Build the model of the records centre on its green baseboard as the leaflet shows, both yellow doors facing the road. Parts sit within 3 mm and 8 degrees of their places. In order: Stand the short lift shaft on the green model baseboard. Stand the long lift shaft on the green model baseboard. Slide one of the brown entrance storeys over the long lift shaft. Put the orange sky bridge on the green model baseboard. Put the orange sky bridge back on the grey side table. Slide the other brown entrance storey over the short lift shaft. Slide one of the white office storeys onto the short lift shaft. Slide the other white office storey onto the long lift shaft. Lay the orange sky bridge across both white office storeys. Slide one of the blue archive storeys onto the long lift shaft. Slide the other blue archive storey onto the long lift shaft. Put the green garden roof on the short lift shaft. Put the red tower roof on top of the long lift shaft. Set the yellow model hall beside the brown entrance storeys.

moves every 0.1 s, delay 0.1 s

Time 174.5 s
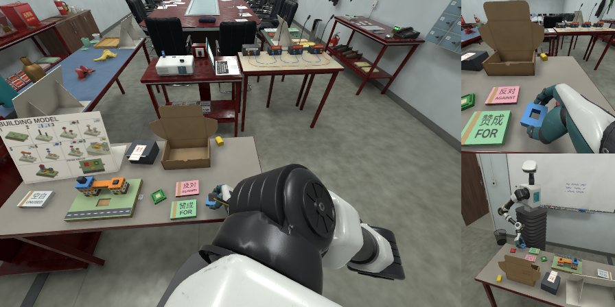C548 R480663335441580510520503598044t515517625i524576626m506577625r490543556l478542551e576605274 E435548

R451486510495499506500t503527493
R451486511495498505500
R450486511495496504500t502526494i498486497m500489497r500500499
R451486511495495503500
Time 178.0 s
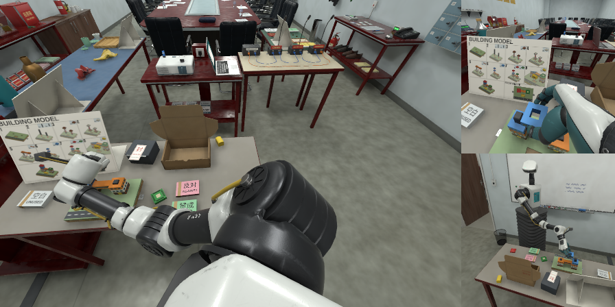C548 R361637350443582496493500600044t515517624i524576625m506577625r490543556l478542551e459610286 E435548

R492500498
R482501497
R475502497500499500500
R475504497
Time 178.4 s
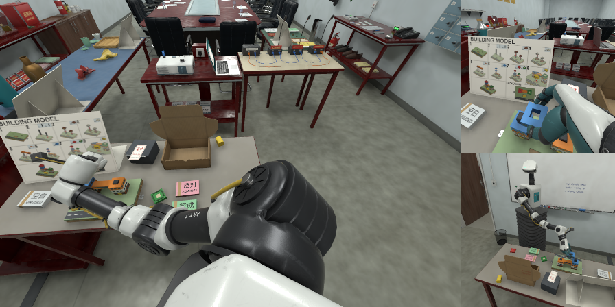C548 R357637350443582496493500600044t515517624i524576625m506577625r490543556l478542551e456607287 E435548

R481505497
R490506498
R496507498
R500508499
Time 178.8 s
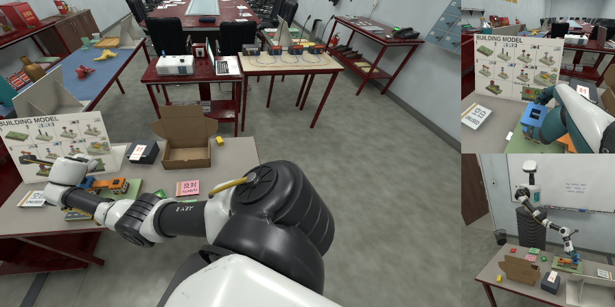C548 R349639349443582496492500600044t515517624i524576625m506577625r490543556l478542551e450599289 E435548

R500509499
R501511499
R501515499
R501519499
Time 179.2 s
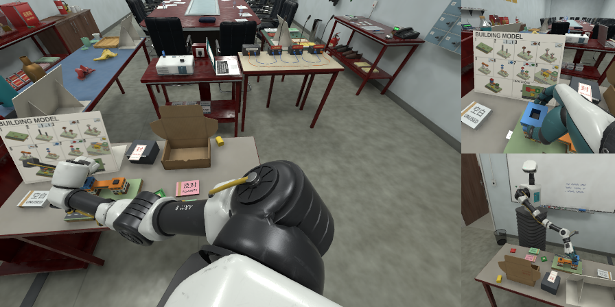C548 R348643349443582496492500600044t515517624i524576625m506577625r490543556l478542551e449599290 E435548

R500514499
R500506499
hold
R501500500
